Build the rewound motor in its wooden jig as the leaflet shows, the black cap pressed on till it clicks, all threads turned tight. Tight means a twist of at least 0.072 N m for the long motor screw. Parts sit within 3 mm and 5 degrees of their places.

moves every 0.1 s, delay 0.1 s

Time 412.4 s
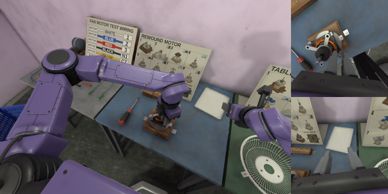C551 R593610333518567572597500476046e636576227 L526626324500600500549500413016e443561333

L500500500500434501483
L500500500500452501500
hold
hold
L500500499500502500500
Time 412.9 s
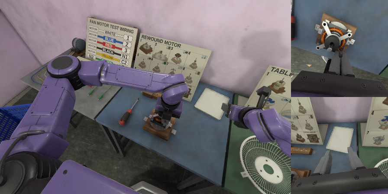C551 R593611333518567572597500476046e636576227 L526626324500600500597500475007e443566333

L500500499500524500500
L500500499500547500500
L500501499500565500500
L500501500500571500500
L500501500500573500500
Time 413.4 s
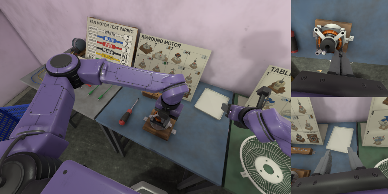C551 R593611333518567572597500476046e636576227 L526626324500600500580500440007e443563333

L500501500500574500500
L500501500500574500500e500491498
L500501500500574500500
L500501500500574500500
L500501500499574500500
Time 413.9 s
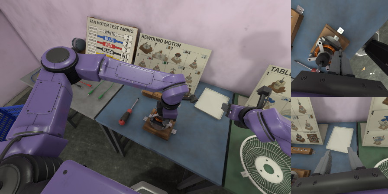C551 R593610333518567572597500476046e636576227 L526626324500600500487500401007e444558333

L500501500499574500500
L500501501500574500500
L500501501500574500500
L500501501500574500500
L500501501500573500500
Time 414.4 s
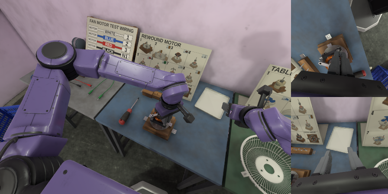C551 R593610333518567572597500476046e636576227 L526625324500600500407500464007e444553332

L500501501500571500500
L501501501500556500500e502496499
L501501501500538500500
L501501501500519500500
hold
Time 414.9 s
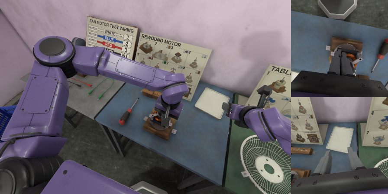C551 R593610333518567572597500476046e636576227 L526626324500600500413500550007e445550331

hold
hold
hold
L500500500500500500500
hold
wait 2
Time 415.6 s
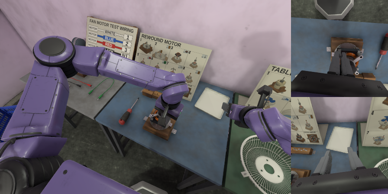C551 R593610333518567572597500476046e636576227 L526626324500600500417500556007e445550331

L500500500500500500510
hold
hold
hold
L500495501
L501482502
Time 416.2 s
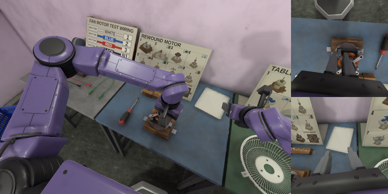C551 R593610333518567572597500476046e636576227 L526626324499600500418500557017e445550331

L501466505500491499500
L502451512501470500500
L502443521501448500500
L502441529500434500500
L503447538500429500503
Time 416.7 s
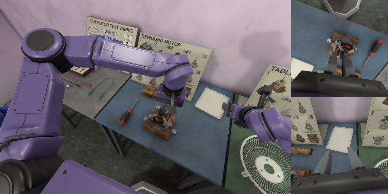C551 R593610333518567572597500476046e636576227 L527609329500600501403500523017e444544329

L504462549500428500500
L505481558500428500500
L505501563500428500500
L504516564500429500500
L504528560501429500500
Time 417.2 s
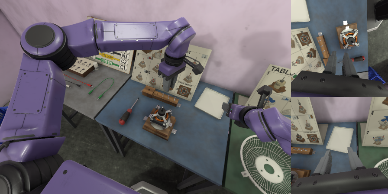C551 R593610333518567572597500476046e636576227 L528598350500600499430499428020e447541327

L503536554501429500500
L503544546501428500500
L502549538501428500500
L502553530501428500500
L501555524501428500500
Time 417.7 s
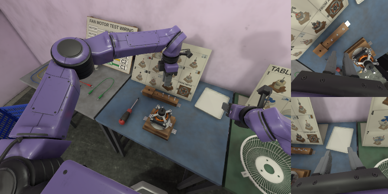C551 R593610333518567572597500476046e635576227 L529614370500600499526499403020e455551331

L501556519501428500500
L501552516501428500500
L501542512501429500500
L501529508501429500500
L500516505501428500500e502515501
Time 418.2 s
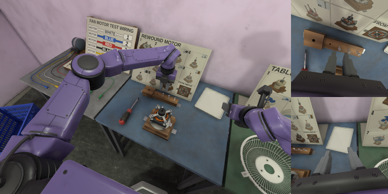C551 R593610333518567572597500476046e636576227 L530634378500600499596500473020e460564333

L500507502501437500500e500511501
L500502500500458500500
L500500500500479500500
hold
hold
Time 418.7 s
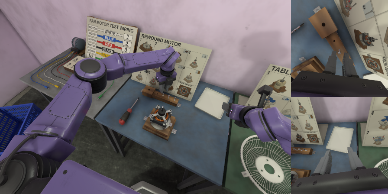C551 R593610333518567572597500476046e636576227 L530636379500600500592500540020e461568333

hold
L500507499
L500513499
L500517499
L500515500
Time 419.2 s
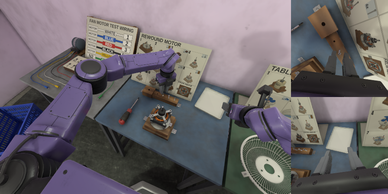C551 R593610333518567572597500476046e636576227 L530639379500600500591500541020e461569333

hold
L499505500
hold
L500500500500500500479
hold
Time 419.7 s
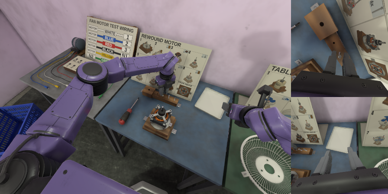C551 R593610333518567572597500476046e636576227 L530642379500600500591500541016e461571333

hold
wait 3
L500488500
L500475500
L500460500
L498454497500498500500
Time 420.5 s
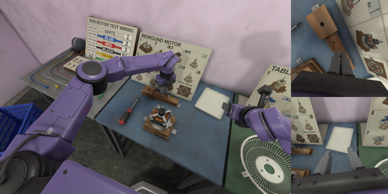C551 R593610333518567572597500476046e636576227 L530639379500600500591500541008e461569333

L493454485500486500500
L486458471499472500500
L480464457499461500500
L476467450499457501500
L475470446499456501500
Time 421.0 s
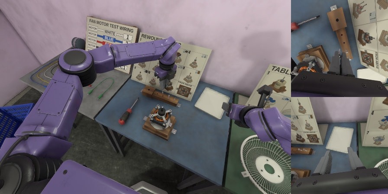C551 R593610333518567572597500476046e635576227 L527621371501600501579499561008e452559333

L475472444499455501500
L477476442499455501500
L478480440499455501500
L480486439499455500500
L483493442499457500500
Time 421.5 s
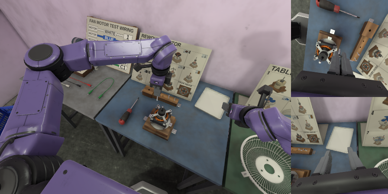C551 R593610333518567572597500476046e636576227 L517610349500600501527499596008e435555331

L488503456499469500500
L493511472
L497512487
L499508495
hold
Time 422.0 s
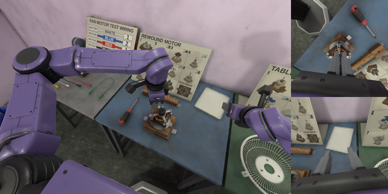C551 R593610333518567572597500476046e636576227 L512611332500600501488499599008e428556330

hold
hold
hold
L500501500500494500500
L500502500500485500500
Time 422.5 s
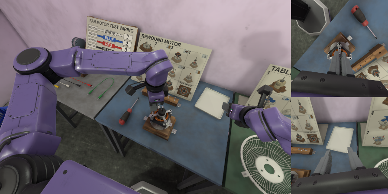C551 R593610333518567572597500476046e636576227 L512611331500600500488500599008e428557330

L500504500500482500500
L500505500500486500500e501509502
L500507500e500509502
L500507500e499506501
L500508500500500500500e500505501
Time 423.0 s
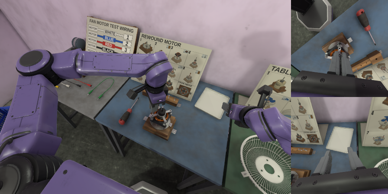C551 R593610333518567572597500476046e636576227 L512613331500600500470500595008e428560330

L500507500e499502500
L500507500e500505501
L500507500e500502500
L500507500e500505501
L500508500e499502500
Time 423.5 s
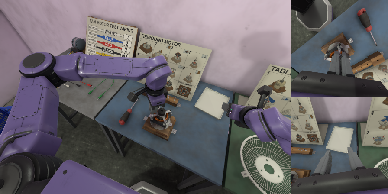C551 R593610333518567572597500476046e636576227 L512616331500600500470500595008e428561330

L500507500e499502500
L499508500e500502500
L500507500e500505501
L500507500e501506501
L500508500e501505501
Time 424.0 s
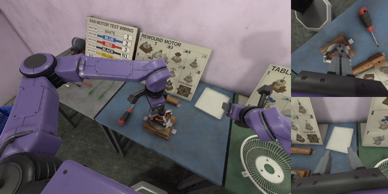C551 R593610333518567572597500476046e636576227 L512619331500600500470500595008e428562331

L500507500
L500507500
L500508499
L500508500
L500507500
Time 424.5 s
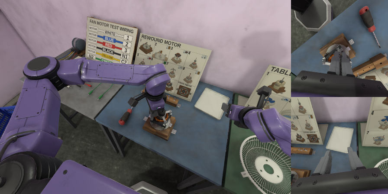C551 R593611333518567572597500476046e636576227 L512623331500600500470500595008e428565331

L500506500
hold
hold
L500501500
hold
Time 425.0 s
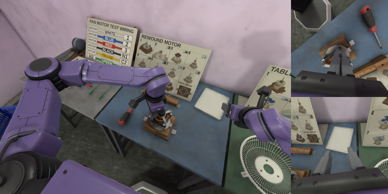C551 R593611333518567572597500476046e636576227 L512626331500600500470500595008e429566331

hold
L500500500500525500500
L500500500500549500500
L500500500500569500500
L500500500500575500500
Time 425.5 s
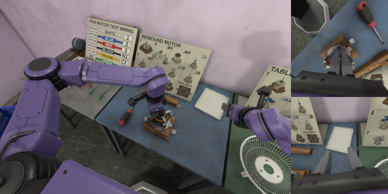C551 R593611333518567572597500476046e636576227 L512626331500600500491500600008e429565331

L500500500500576500500
L500500500500577500500
L500500501500577500500
L500500501500577500500
L500500501500577500500
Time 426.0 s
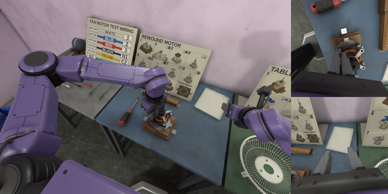C551 R593611333518567572597500476046e636576227 L512626331500600500584500554008e429559330

L500500501500577500500
L500500501500577500500
L500500501500577499500e501494498
L501500501500577499500
L501500501500577499500
